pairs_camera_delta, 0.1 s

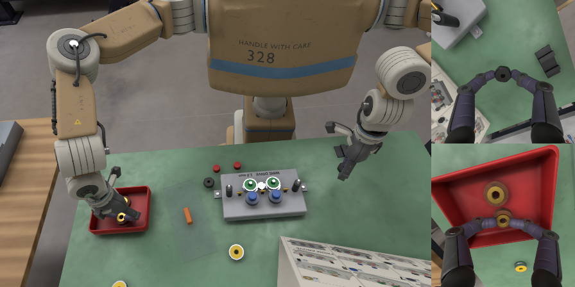R -254 202 746, 4 56 83, 98 14 -15, 18, tips 0 -18 129, 0 17 130. L 337 63 718, 5 56 82, 50 -73 47, 25, tips 0 21 146, 0 -21 147. Base. Camera 731, -5 -56 -82

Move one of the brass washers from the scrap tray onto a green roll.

R: position x=-1 y=-5 z=-6 grip=-15 thumb thumb_x=+0 thumb_y=+2 thumb_z=-1 index index_x=+0 index_y=-4 index_z=-2 | L: position x=+0 y=+0 z=+0 rotation rx=+0.0 ry=-0.1 rz=+0.0 grip=-15 thumb thumb_x=+0 thumb_y=-16 thumb_z=-5 index index_x=+0 index_y=+23 index_z=-9 | base forward=+0 left=+0 turn_left=+0.0
